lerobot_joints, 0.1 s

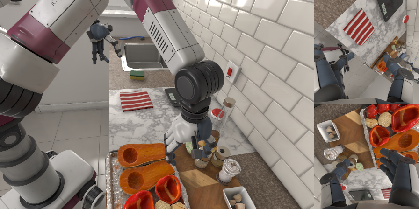R joints 130 4 -73 119 -116 53 -55, 269 -589 1092, 4 -10 -99, -56 82 -10, 74, tips 0 -51 145, 23 41 147, 0 41 147, -23 41 147. L joints 110 20 78 98 113 51 -14, 495 -88 1148, 7 -53 -84, 4 -84 53, 71, tips 0 51 145, 23 -103 129, 0 -38 147, -23 -103 129. Torso joints 287. Camera -30 -637 1490, 68 37 -63, 54 -84 9
{"right_j1.pos": 130.5, "right_j2.pos": 4.4, "right_j3.pos": -73.4, "right_j4.pos": 118.9, "right_j5.pos": -115.8, "right_j6.pos": 52.7, "right_j7.pos": -55.0, "right_grip.pos": 59, "right_thumb_x.pos": 0.0, "right_thumb_y.pos": -51.2, "right_thumb_z.pos": 145.4, "right_index_x.pos": 23.0, "right_index_y.pos": 40.8, "right_index_z.pos": 146.6, "right_middle_x.pos": 0.0, "right_middle_y.pos": 40.8, "right_middle_z.pos": 146.6, "right_ring_x.pos": -23.0, "right_ring_y.pos": 40.8, "right_ring_z.pos": 146.6, "left_j1.pos": 110.2, "left_j2.pos": 20.3, "left_j3.pos": 78.0, "left_j4.pos": 98.0, "left_j5.pos": 113.3, "left_j6.pos": 50.8, "left_j7.pos": -14.1, "left_grip.pos": 57, "left_thumb_x.pos": 0.0, "left_thumb_y.pos": 51.0, "left_thumb_z.pos": 144.9, "left_index_x.pos": 23.0, "left_index_y.pos": -102.8, "left_index_z.pos": 129.0, "left_middle_x.pos": 0.0, "left_middle_y.pos": -38.1, "left_middle_z.pos": 146.7, "left_ring_x.pos": -23.0, "left_ring_y.pos": -102.8, "left_ring_z.pos": 129.0, "t1.pos": 286.6}

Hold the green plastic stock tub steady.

{"right_j1.pos": 130.8, "right_j2.pos": 3.5, "right_j3.pos": -68.6, "right_j4.pos": 119.7, "right_j5.pos": -112.8, "right_j6.pos": 48.1, "right_j7.pos": -63.2, "right_grip.pos": 52, "right_thumb_x.pos": 0.0, "right_thumb_y.pos": -46.6, "right_thumb_z.pos": 145.4, "right_index_x.pos": 23.0, "right_index_y.pos": 39.6, "right_index_z.pos": 146.5, "right_middle_x.pos": 0.0, "right_middle_y.pos": 39.6, "right_middle_z.pos": 146.5, "right_ring_x.pos": -23.0, "right_ring_y.pos": 39.6, "right_ring_z.pos": 146.5, "left_j1.pos": 105.1, "left_j2.pos": 23.3, "left_j3.pos": 78.7, "left_j4.pos": 99.5, "left_j5.pos": 110.9, "left_j6.pos": 42.0, "left_j7.pos": -15.3, "left_grip.pos": 42, "left_thumb_x.pos": 0.0, "left_thumb_y.pos": 42.0, "left_thumb_z.pos": 145.0, "left_index_x.pos": 23.0, "left_index_y.pos": -102.2, "left_index_z.pos": 128.7, "left_middle_x.pos": 0.0, "left_middle_y.pos": -26.1, "left_middle_z.pos": 146.7, "left_ring_x.pos": -23.0, "left_ring_y.pos": -102.2, "left_ring_z.pos": 128.7, "t1.pos": 286.6}
